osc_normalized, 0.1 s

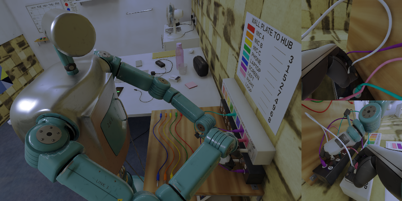R 616 -77 168, 63 -9 -77, -2 99 -13, 0, tips 19 39 104, 19 53 105, 7 45 63. L 619 -30 26, 63 9 -77, 0 99 12, 0, tips 18 -38 105, 19 -52 107, 6 -45 63. Base. Camera 395 -504 778, -16 78 -60, 99 8 -15

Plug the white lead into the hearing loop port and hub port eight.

[0.002, -0.011, -0.001, 0.000, 0.000, 0.000, 1.00, 0.000, 0.000, 0.000, 0.000, 0.000, 0.000, 0.000, 0.000, 0.000, 0.007, 0.006, -0.002, 0.000, 0.000, 0.000, 1.00, 0.000, 0.000, 0.000, 0.000, 0.000, 0.000, 0.000, 0.000, 0.000, 0.000, 0.000, 0.000]
